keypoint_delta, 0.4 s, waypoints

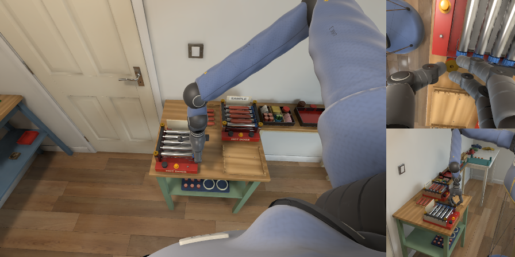R 18 751 443, 1 100 1, -4 -1 100, 9, tips 0 -19 175, 15 19 177, -15 7 177. Base. Head -19 51. Camera 873, 0 78 63, 100 0 0

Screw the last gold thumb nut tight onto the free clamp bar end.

R498500500493500509506500489t500524489i500479492m500484492 B500500500
